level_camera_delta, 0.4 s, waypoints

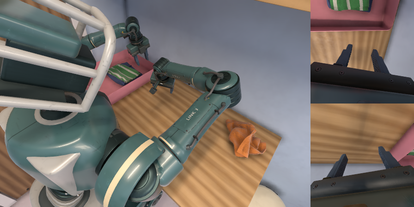R 53 582 665, 9 92 39, -95 -4 31, 80. L -64 506 817, 17 97 17, 80 -24 56, 50. Base. Camera 1475, 1 72 69, 100 -2 0

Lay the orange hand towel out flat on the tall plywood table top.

R500500500500500500500 L500500500500500500500 B481439378
